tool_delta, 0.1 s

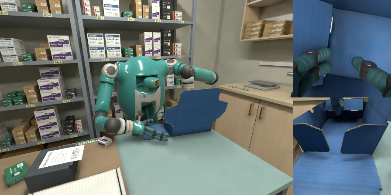R 52 364 631, 92 25 30, 31 -2 -95, 126, tips 0 -91 135, 12 90 137, -12 90 137. L 221 330 696, 7 99 -12, -95 3 -31, 27, tips 0 22 146, 12 -21 147, -12 -21 147. Base. Camera 392, -1 30 95, 100 3 0

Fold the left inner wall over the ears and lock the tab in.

R501497506497499502500t500490491i500512491m500512492 L500500501500500500501t500500500i500500500 B500500500
